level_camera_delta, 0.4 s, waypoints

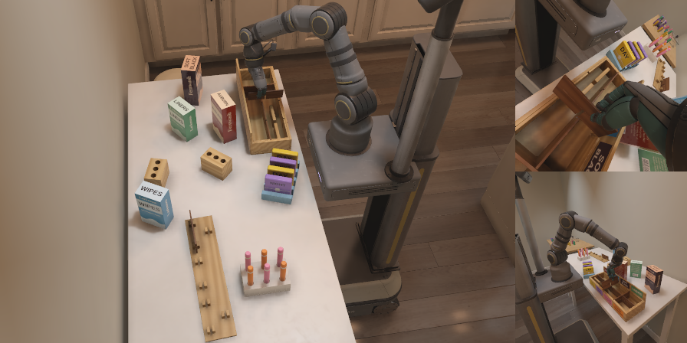R 17 1265 1439, -1 97 25, 21 24 -95, 0, tips 14 33 104, 17 43 105, 3 43 105. Base. Camera 1373, 0 76 65, 100 -1 0

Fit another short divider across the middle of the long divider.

R489504498500500501500t505530483i498479488m502489493 B500500500
